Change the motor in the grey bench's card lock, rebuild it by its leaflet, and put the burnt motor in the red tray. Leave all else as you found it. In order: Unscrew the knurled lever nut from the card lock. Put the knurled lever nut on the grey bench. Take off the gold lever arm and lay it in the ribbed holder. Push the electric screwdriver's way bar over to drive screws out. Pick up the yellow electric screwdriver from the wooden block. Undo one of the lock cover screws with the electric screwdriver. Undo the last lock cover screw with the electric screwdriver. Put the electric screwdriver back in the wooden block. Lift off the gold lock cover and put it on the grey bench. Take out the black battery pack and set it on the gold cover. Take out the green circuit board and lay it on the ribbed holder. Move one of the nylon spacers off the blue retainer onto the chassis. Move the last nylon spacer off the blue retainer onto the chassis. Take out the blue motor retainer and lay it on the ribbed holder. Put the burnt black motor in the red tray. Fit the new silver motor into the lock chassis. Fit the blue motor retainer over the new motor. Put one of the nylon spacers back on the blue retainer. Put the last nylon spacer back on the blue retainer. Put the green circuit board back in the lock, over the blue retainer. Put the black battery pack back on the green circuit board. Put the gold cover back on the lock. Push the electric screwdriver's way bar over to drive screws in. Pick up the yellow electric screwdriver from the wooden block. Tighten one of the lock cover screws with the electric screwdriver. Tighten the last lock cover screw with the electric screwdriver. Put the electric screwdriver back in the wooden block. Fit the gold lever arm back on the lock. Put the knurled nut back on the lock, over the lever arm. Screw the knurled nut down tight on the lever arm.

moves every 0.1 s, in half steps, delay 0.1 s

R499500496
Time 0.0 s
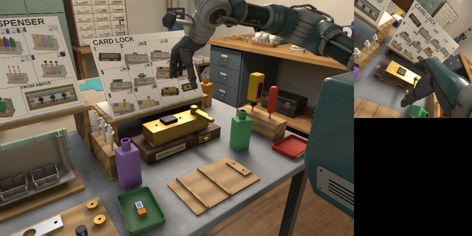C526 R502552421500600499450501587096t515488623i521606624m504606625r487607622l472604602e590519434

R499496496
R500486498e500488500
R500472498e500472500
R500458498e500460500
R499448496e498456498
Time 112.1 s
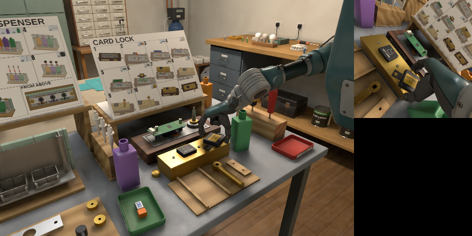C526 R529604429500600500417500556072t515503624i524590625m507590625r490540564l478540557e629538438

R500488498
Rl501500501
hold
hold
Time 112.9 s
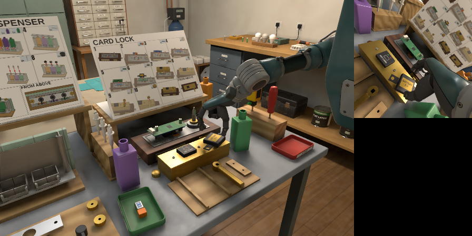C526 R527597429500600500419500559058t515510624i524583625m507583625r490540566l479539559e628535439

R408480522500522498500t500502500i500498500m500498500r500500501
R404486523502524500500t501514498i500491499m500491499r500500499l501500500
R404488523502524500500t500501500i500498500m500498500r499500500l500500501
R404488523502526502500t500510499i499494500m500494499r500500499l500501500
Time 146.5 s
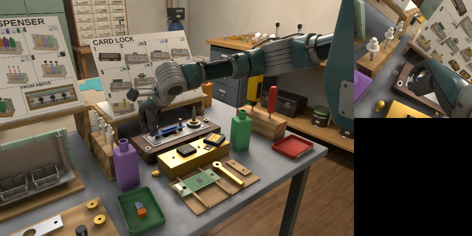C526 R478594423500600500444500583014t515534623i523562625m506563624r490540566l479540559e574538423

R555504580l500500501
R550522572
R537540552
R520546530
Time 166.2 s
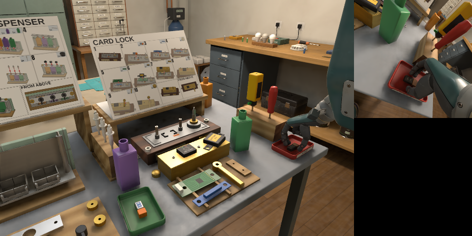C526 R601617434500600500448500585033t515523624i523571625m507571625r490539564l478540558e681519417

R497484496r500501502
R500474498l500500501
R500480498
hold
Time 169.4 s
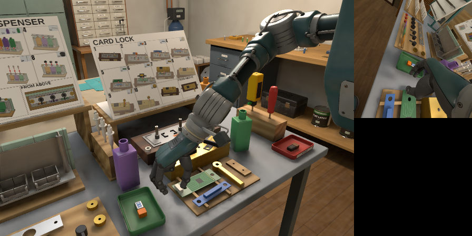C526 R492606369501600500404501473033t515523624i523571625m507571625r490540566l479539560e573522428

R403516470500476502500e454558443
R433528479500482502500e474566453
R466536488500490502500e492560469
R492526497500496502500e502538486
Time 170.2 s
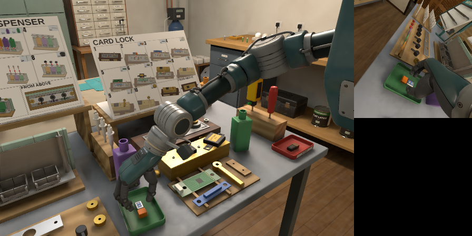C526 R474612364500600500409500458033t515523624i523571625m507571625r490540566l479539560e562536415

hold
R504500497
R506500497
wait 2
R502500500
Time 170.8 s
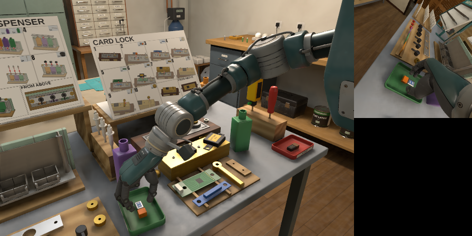C526 R474613363500600500409500458033t515523624i523571625m507571625r490540566l479539560e563536415

hold
R500504500
R498514498500498500500e503518494
R500518498e505528491
R501518496e505528491
R500510498e507520495
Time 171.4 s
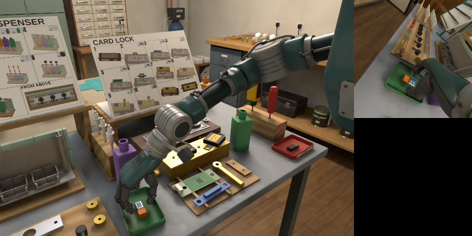C526 R474615363500600500410500457033t515523624i523571625m507571625r490540566l479539560e563539414

hold
R502500500
hold
hold
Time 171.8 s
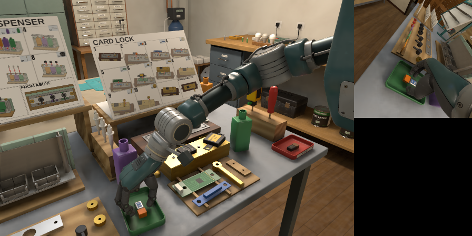C526 R474617363500600500410500457033t515523624i523571625m507571625r490540566l479539560e564542413

Rt500505500i500495500m500495500
Re506512497
Ri500495500m500495500
Rt500504500i500495500m500495500e510520497
Rt500504500i500495500m500495500
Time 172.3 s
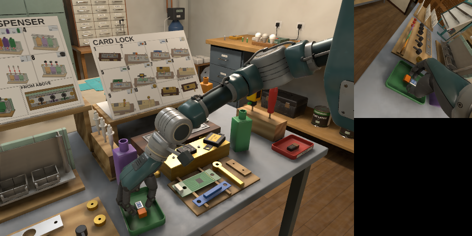C526 R474617363500600500410500457024t515527624i523566625m507566625r490540566l479539560e565543413

Rt500504500i500495500m500495500e510520497
Rt500501500i500495500m500495500
Rt500502499i500499499m500499499e507518495
R500498500t501509498i499497499m499497499r500500498l500500498e507518495
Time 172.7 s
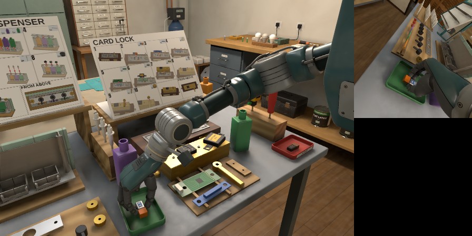C526 R474617363500600500410500457017t515529625i524561626m507561626r490540566l479539560e566547412

Rt502515496i499496498m499496497r500500497l501500497e509518495
R500490500t502515495i499494498m499494497
R502480498t501514496i499492498m500493497r500500497l501501497e508508499
R500470498r500500497e510512499
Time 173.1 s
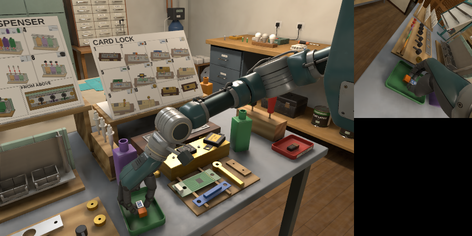C526 R474616364501600500410500457015t515531624i523562625m506561625r490540563l479539557e567550412

R502468498l500500498e510516497
R502476498r500500497l500500498e506508499
hold
Rr500501497l500501498
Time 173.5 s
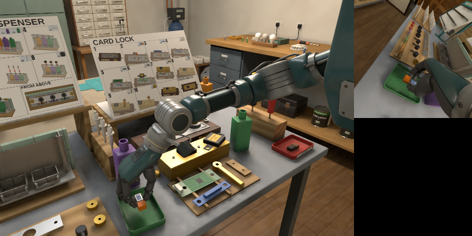C526 R474611363500600500410500457015t515531624i523561626m507561625r491540560l479540555e569552411

hold
R502496500500498502500l500501498
R508484503500490502500r499501498
R519472510500482500500
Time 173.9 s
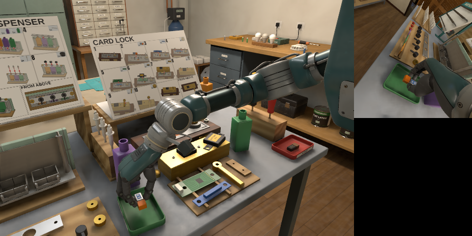C526 R474610364500600500410500456015t515531624i523561626m507561625r491541558l479541552e569552411

R537468519500474500500
R550470526500466500500
R556476529500462500500r500502499l500501499
R554480529500460498500
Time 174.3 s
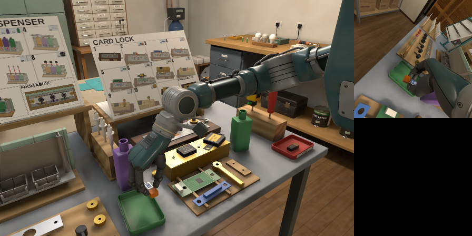C526 R482604368500600500421500439015t515531624i523561626m507561625r490542556l478541552e574548418

R552486527500460498500
R550486528500460500500
R546488530500460500500
R543488535500460498500
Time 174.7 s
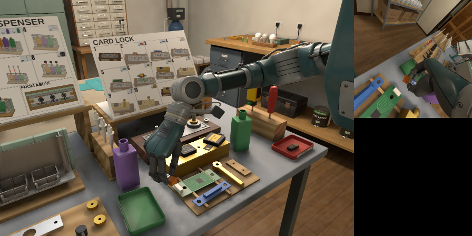C526 R493601374499600500441500419015t515531624i523561626m507561625r490543556l478542551e580546424

R537488537500460498500
R533488540500462498500
R528488543502462500500
R524488545502460500500
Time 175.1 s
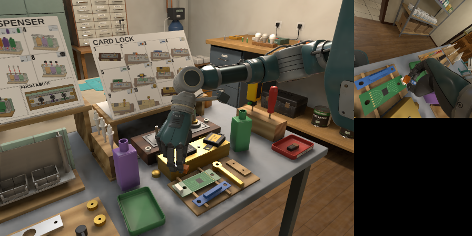C526 R500598382500600500466500406015t515531624i523561626m507561625r490543556l478542551e584545427

R518488548500460498500
R515488553500460498500
R509486555502460500500
R507488556502460500500
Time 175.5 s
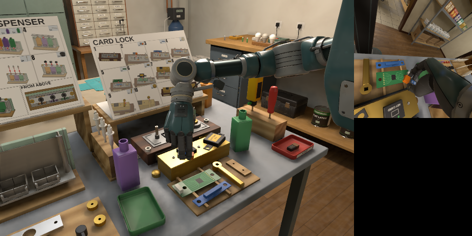C526 R504596393500600499494499400015t515531624i523561626m507561625r490543556l478542551e583542427

R506490560502462498500
R506494562500462498500e467472492
R506508562500462500500
R507520552502466500500
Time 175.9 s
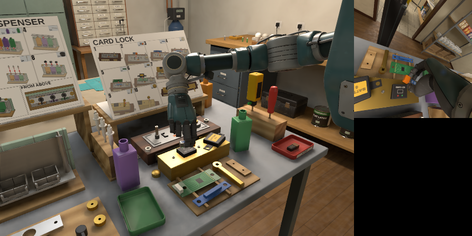C526 R506594406500600499522499402015t515531624i523561626m507561625r490543556l478542551e578537427

R504532530502480500500
R501534510502492500500
R502524500
hold
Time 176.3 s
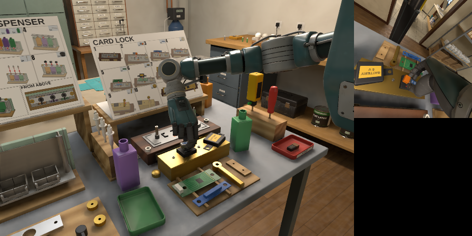C526 R506601411500600500534500406015t515531624i523561626m507561625r490543556l478542551e573537424

hold
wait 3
R497498496
hold
hold
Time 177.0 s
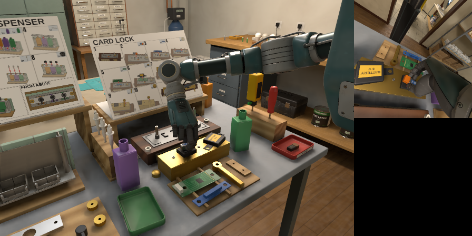C526 R506601411500600500534500406015t515531624i523561626m507561625r490543556l478542551e573538423

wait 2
R502500498
R502502498
R502504498
R500504498
R500504498
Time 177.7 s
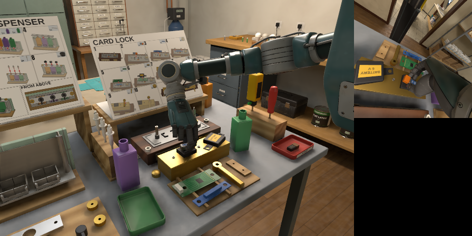C526 R506601411500600500534500406015t515531624i523561626m507561625r490543556l478542551e573538423

R500504498
R500498498
hold
hold
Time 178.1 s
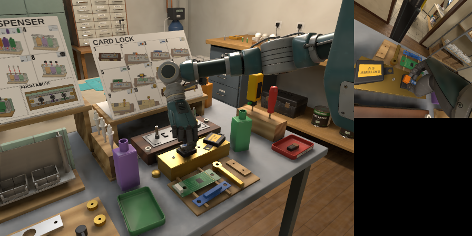C526 R506602411500600500534500406015t515531624i523561626m507561625r490543556l478542551e572538423

R502500498
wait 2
Rt501512496m500494498
Rt500506499i500497499m500497499
Rt500499500i500501500m500501500
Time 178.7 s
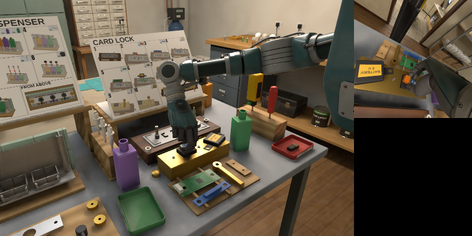C526 R506602411500600500534500406015t515531624i523561626m507561625r490543556l478542551e573538423

Rt500499500
Rt500499500i500502500m500502500
Rt500498500i500502500m500502500
Rt500496500i500504500m500504500
Rt500493500i500508500m500507500r500498504l500498503
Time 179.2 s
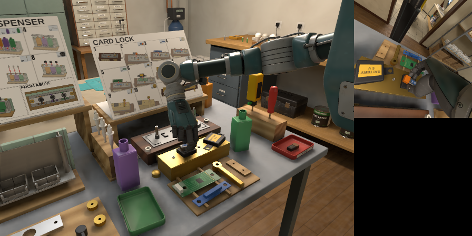C526 R506602411500600500534500406020t514528624i524563626m507564625r490543556l478542551e573538423

Rt501496500m500507500l500499503
Rr500498507l501498506
Rr500500504l501499503
Rr500500503l501498504
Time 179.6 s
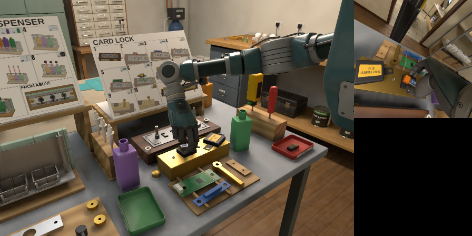C526 R506602411500600500534500406033t515523624i524571626m507571625r490541561l478540555e573538423

Rr500500502
Rr500500502l500499502
Rr500500502l500500502
Rr500500502
hold
R500490498r500499501
R500476498
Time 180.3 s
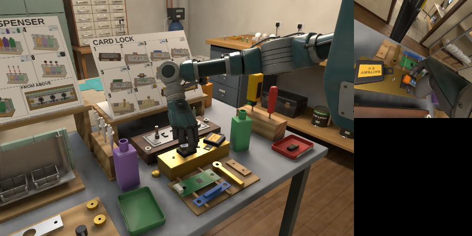C526 R506602411500600500534500406033t515523624i524571626m507571625r490541566l478539559e573538423

R502476498
R501488496
hold
hold
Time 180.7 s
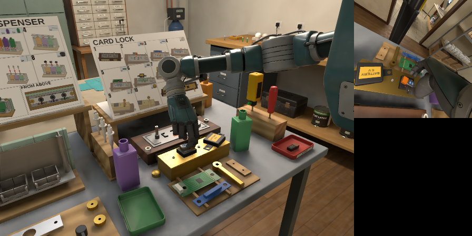C526 R506598411500600500534500406033t515523624i524571626m507571625r490540566l478539560e573537424

R500490498500512500500
R502482498500524500500
R502484498500536500500
R502494498500544500500
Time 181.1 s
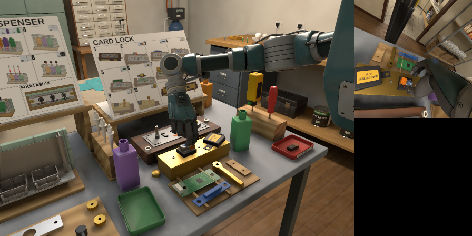C526 R506596411500600500523500403033t515523624i524571626m507571625r490540566l478539560e575537425

R502498498500552500500
R502496498500558502500e556508527
R502496498500560502500
R500496498500560500500
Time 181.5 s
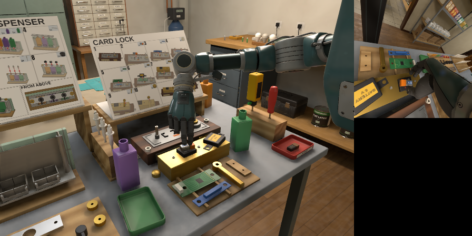C526 R506595412500600500485500401033t515523624i524571626m507571625r490540566l478539560e585539430

R499498496498560500500
R499498496498560502500
R499500496500560502500e552502515
R499500496500560500500
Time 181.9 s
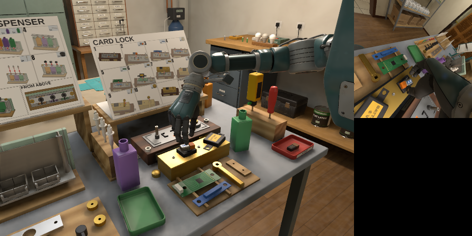C526 R506595412500600500445500416033t515523624i524571626m507571625r490540566l478539560e597541434

R499498496500560500500
R499500496500560500500
R499500496500560500500
R499500496498560500500
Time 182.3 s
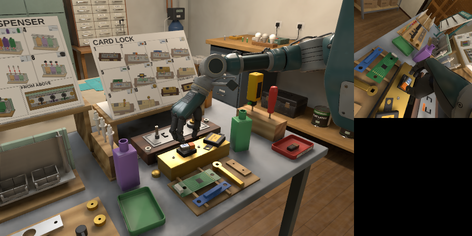C526 R506595412500600500415500447033t515523624i524571626m507571625r490540566l478539560e605540436

R499498496498562500500
R499500496500562500500
R497500496500560500500
R498498498500560500500
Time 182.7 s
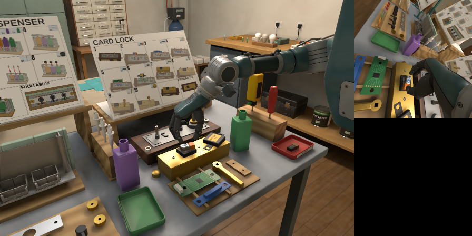C526 R506595412500600500401500487033t515523624i524571626m507571625r490540566l478539560e610541437

R498498498500560500500
R498500498502562500500e486526486
R498500498502562500500
R498498498502560500500
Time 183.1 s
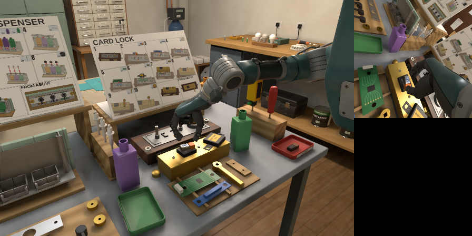C526 R506595412500600500405500530033t515523624i524571626m507571625r490540566l478539560e609547434

R498500498500560500500
R498500498500560500500
R498500498500560500500e456522475
R498500498500560498500
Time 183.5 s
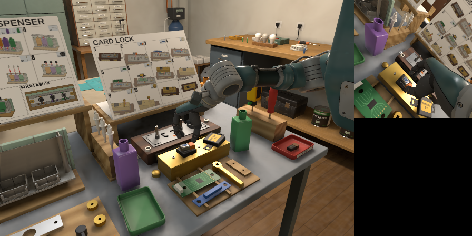C526 R506595412499600500426500567033t515523624i524571626m507571625r490540566l478539560e603553429

R498502500502556498500
R498504498502550498500
R500510498500538500500
R500514498500528500500
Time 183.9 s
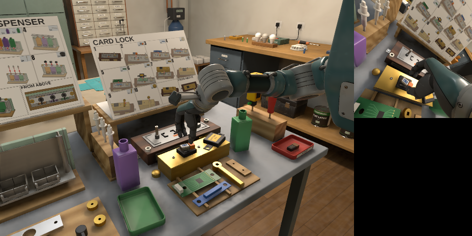C526 R506596412500600500457500590033t515523624i524571626m507571625r490540566l478539560e594558424

R500512498
R498504498502506498500
hold
R500500498500500500500
